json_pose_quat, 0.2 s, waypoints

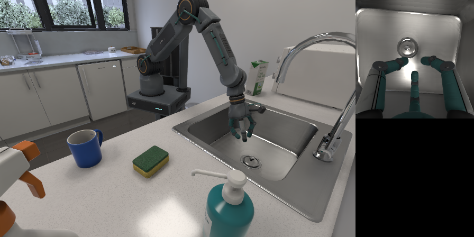R 255 584 134, 12 35 -93, 67 -72 -18, 32, tips 0 -24 146, 21 12 147, -21 12 146. Camera 895 571 542, -79 -37 -49, -43 91 1
{"arm": {"position": [0.255, 0.584, 0.134], "rotation": [0.145, -0.920, -0.343, -0.122], "gripper": 0.032, "thumb": [0.000, -0.024, 0.146], "index": [0.021, 0.012, 0.147], "middle": [-0.021, 0.012, 0.146]}}

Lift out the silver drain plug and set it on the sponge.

{"arm": {"position": [0.238, 0.616, 0.092], "rotation": [0.146, -0.916, -0.353, -0.120], "middle": [-0.020, 0.012, 0.146]}}
